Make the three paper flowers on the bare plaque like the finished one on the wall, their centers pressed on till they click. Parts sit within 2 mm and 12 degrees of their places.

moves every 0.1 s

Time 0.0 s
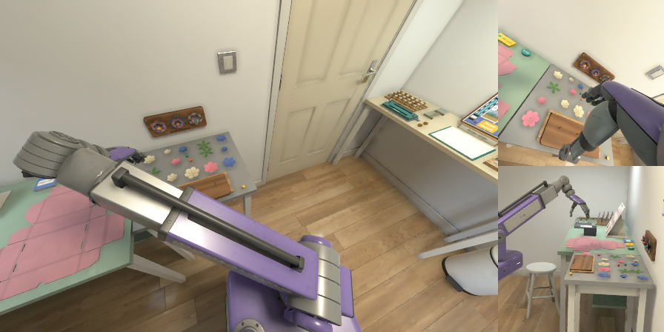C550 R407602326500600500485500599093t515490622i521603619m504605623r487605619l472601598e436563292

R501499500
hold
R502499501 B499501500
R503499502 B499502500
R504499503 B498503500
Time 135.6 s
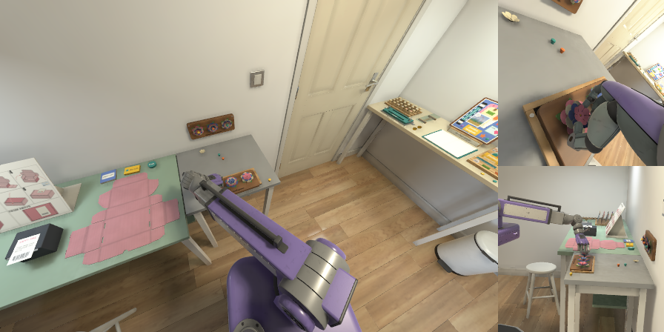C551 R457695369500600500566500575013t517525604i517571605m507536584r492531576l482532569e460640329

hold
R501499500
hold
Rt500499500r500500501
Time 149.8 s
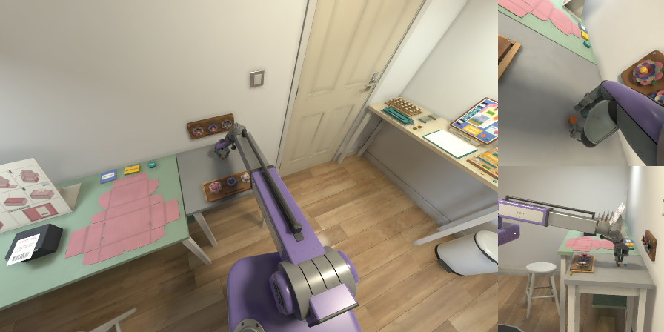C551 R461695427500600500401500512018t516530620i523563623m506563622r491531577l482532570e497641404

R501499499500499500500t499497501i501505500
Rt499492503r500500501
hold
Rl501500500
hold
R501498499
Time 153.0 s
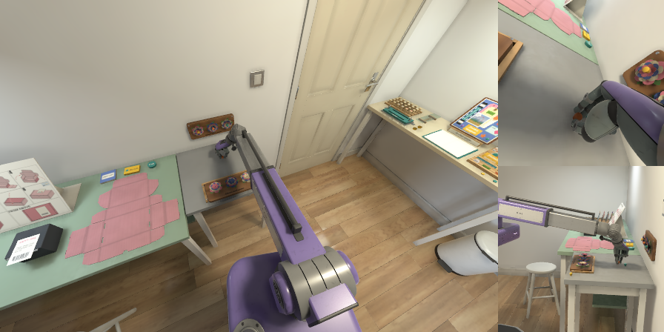C551 R461694426500600500401500511010t515535622i524561622m506559623r492530573l482531565e497642403

R509467476
R515472462
R519482451500501500500r500500497l501500499
R521491445t500505499i500498500m500496499
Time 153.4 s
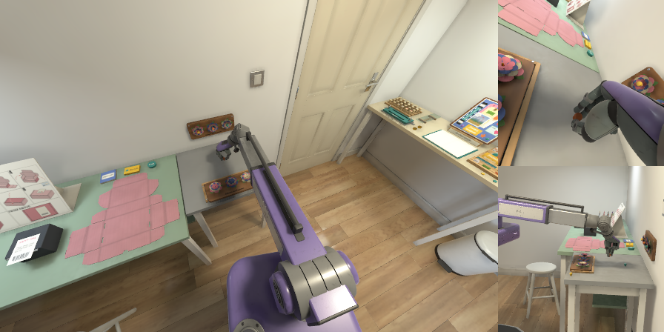C551 R467685411500600500401500512010t515535622i524561622m506559623r492529571l483531563e501632390

R521496442500501500500t500506498r500500497l501500499
R521499443500501500500r500500497l501500499
R521499445
R520499448499501500500r500500497
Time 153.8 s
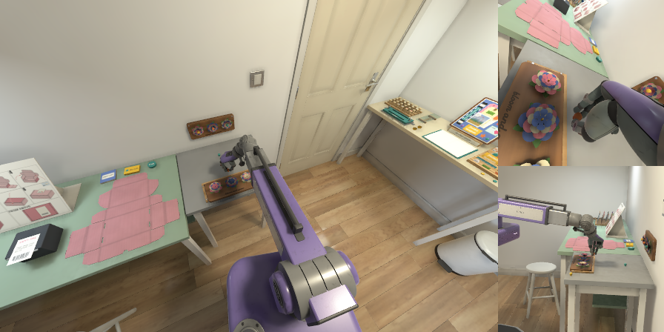C551 R474685391500600501401500514009t515536622i524561622m507559623r492529569l483531562e509632367

R516499456499501500500
R511500469
R507500483
hold
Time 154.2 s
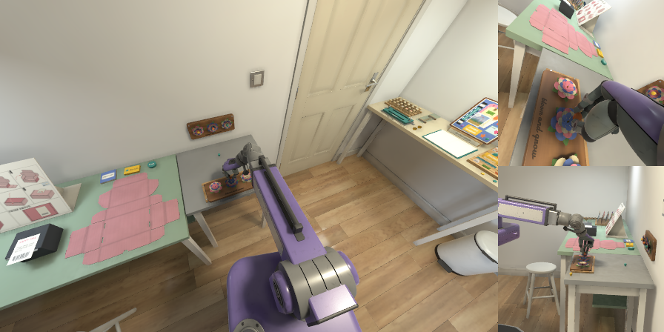C551 R478685378500600501401500515009t516536622i524561622m507559623r492529569l483531561e513631354

R501499498t500505499m499495498l501500500
hold
hold
hold
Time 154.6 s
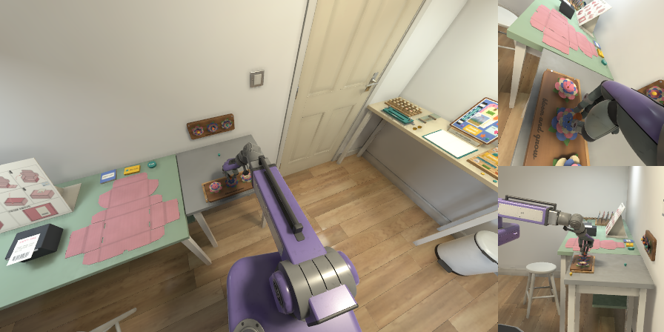C551 R478685378500600500401500515009t515535622i524560622m506559623r492529568l483531561e514631353

hold
Rt500504499i499499500m500496498r499500499l501500501
R501500500r499500500l501500502
hold
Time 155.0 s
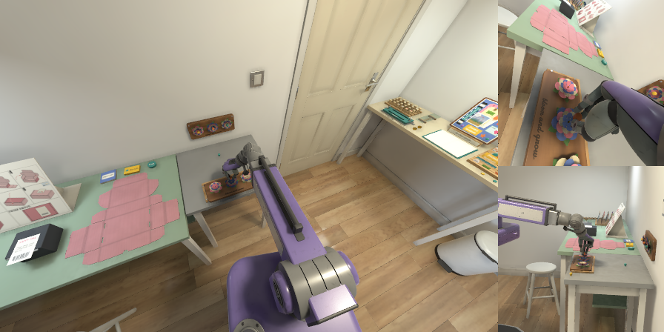C551 R478685378500600500401500515009t516535622i523561622m506558623r492529569l483531562e513631353

Rm500497499r500501501
hold
hold
R501504499
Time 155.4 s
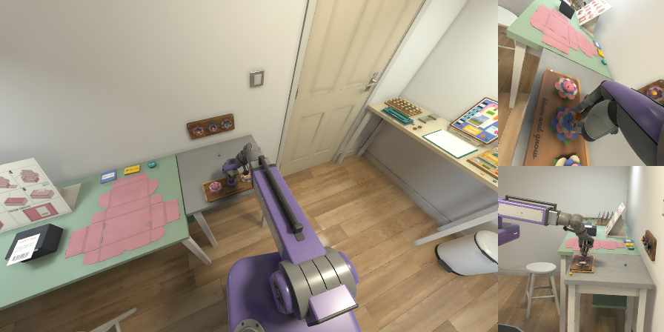C551 R479685378500600500401500515009t516535622i523560622m506559623r492530570l483531562e514631354

R502508499500501500500
R502510499
R501508500
R500506500
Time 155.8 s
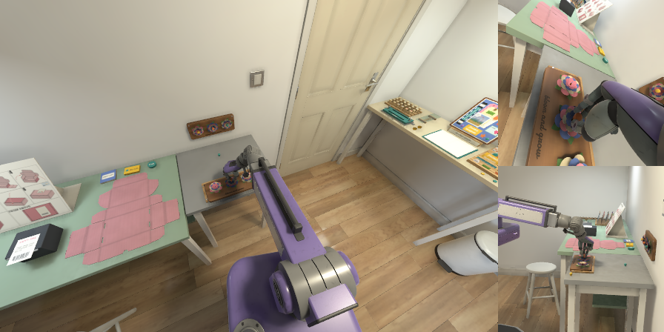C551 R479689378500600500401500515009t516535622i523560622m506559623r492530570l483531562e514634353

R500505500
R501504499
R501503499
hold
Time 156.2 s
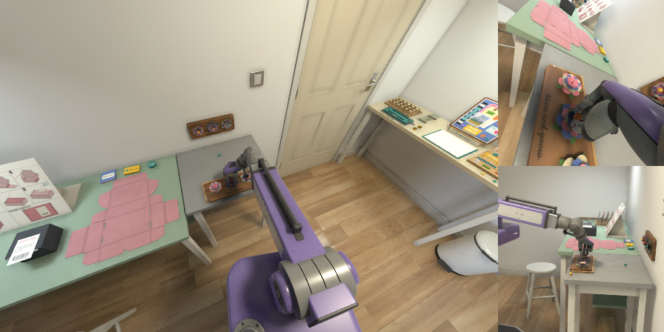C551 R479690378500600500401500515009t516535622i523560622m506559623r492530570l483531562e514636353

hold
hold
R501499500t499502499m500498499l500500501
Rt500501500i500501500m500499500r500500499l500500499
Rt500499500m500501500r500500499l501500500
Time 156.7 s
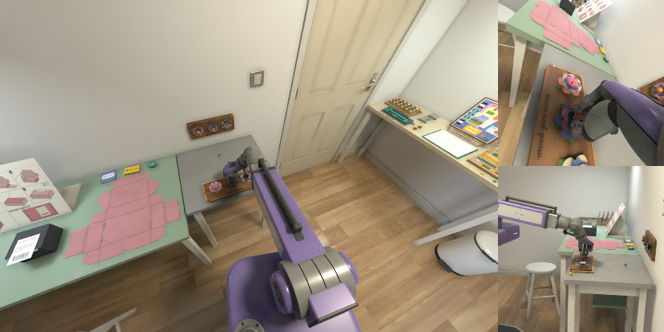C551 R479690378500600500401500515010t515534622i523561622m506559623r492530570l483531562e514636353

Ri500501500m500501500r500500501l501500500
Rt500499500i500501500m500501500r500500501
Rt500498500i500502500m500502500
Rt500494500i500505501m500506500l500500501
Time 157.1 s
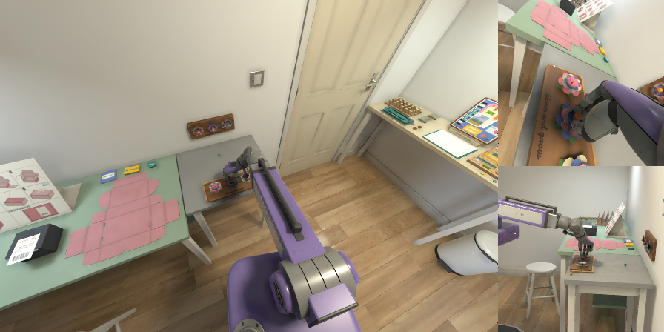C551 R479690378500600500401500515013t515533623i523562623m506560623r492530571l483531562e514636353

Rt500492500i500507501m500509500r499501503l500500502
Rt500494500i500504500m500507500l499501506
Rt500498500m500503500r499500504
R501494499r500501503l500501505
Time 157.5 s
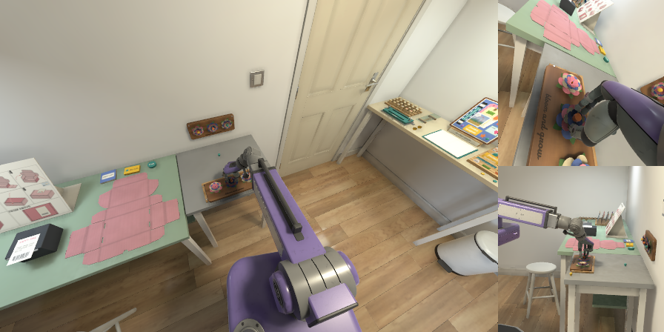C551 R479690378500600500401500515027t515526622i523568623m506569623r491531575l482531567e514636353

R501490500r500501502
R504488500r500500502l500501502
R507489501r500500501l500501502
R511492502
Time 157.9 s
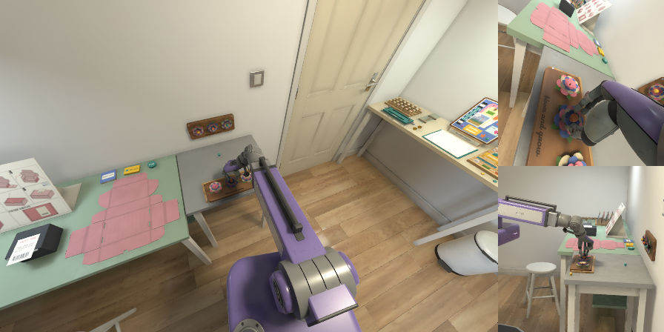C551 R480687378500600500401500515026t515527623i523568623m506569623r491531578l482532570e515633353

R513497503
R511501503
R507502502
R503504500
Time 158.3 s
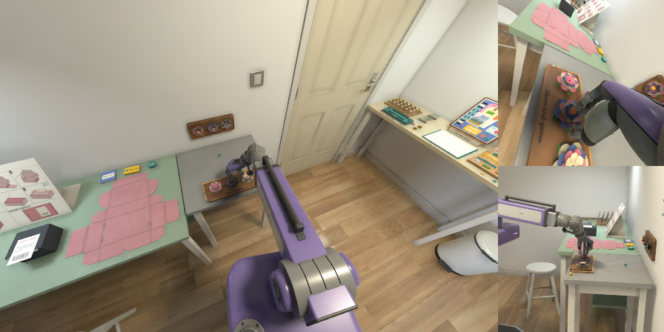C551 R483686379500600500401500515026t515527623i523568623m506569623r491532578l482532570e518633354

R501505500
R501507500
R502508499
R503511499
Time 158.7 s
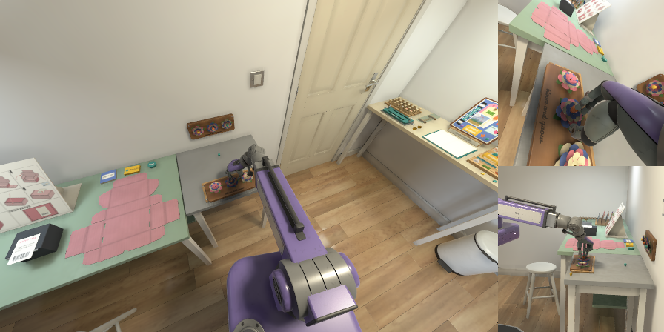C551 R484688379500600500401500516027t515527623i523568623m506569623r491532578l482532570e518634355

R503512500i501500500
R503513500i501499500
hold
R502513500
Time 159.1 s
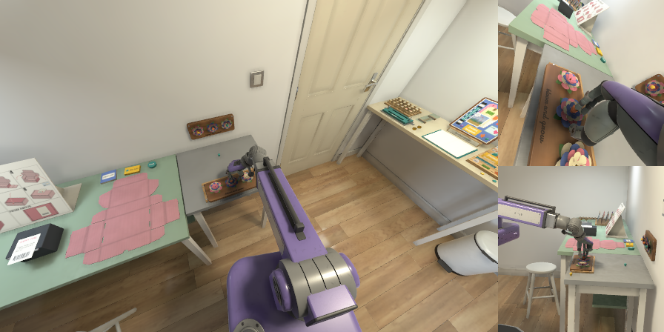C551 R482691382497600500401497516027t515527623i524569623m506569623r491532578l482532570e517638357

hold
Ri501498500
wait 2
R501509499i500498500
R501505499i500497500
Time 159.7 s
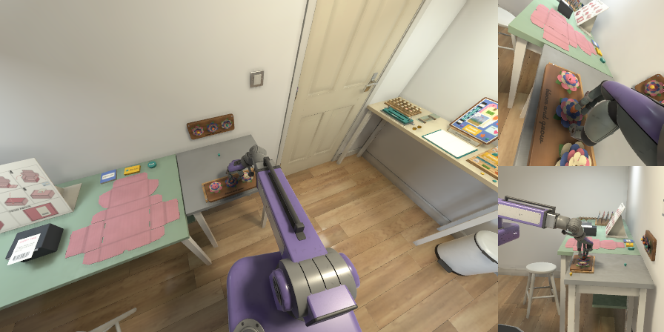C551 R482691382497600500401497516027t515527623i524569623m506569623r491532578l482532570e517638357

R500501500
R500496500
R500492501
R499489503i500500499
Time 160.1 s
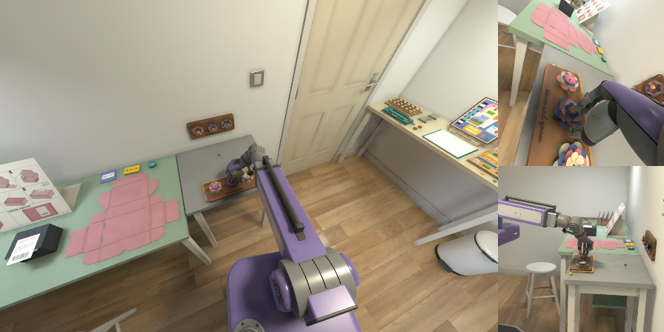C551 R484687379500600500401500516025t515527623i524566623m506569623r491532578l482532570e518633354

R493491514i500501500
R486495527500499500500i500502500
R479498540
R475499547
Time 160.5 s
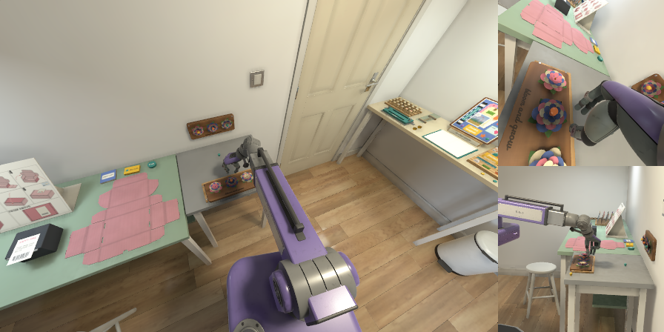C551 R477685391500600500401500514026t515527623i524568623m506569623r491532578l482532570e513632364

R473499551501499500500
R473500551
R473500551
R473501552500499501500
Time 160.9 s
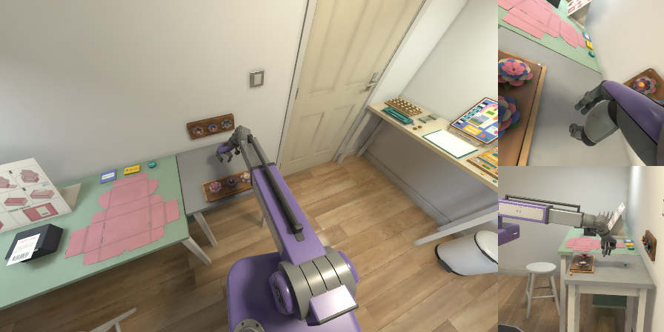C551 R466685411501600500401501513026t515527623i524568623m506569623r491532578l482532570e503632385

R474504551
R474507550
R476513545501499500500
R480518538
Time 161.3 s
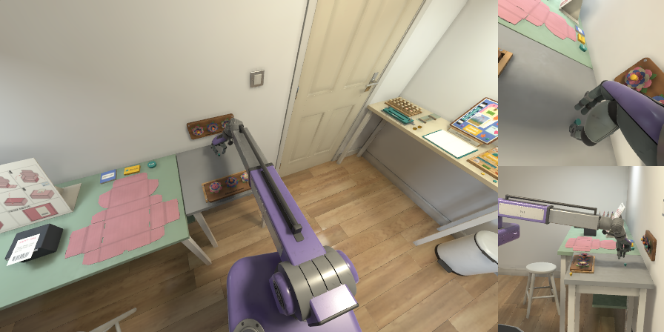C551 R456689430501600499401501512026t515527623i524568623m506569623r491532578l482532570e493635405

R488520524
R495516511501500501500
R500509502
hold
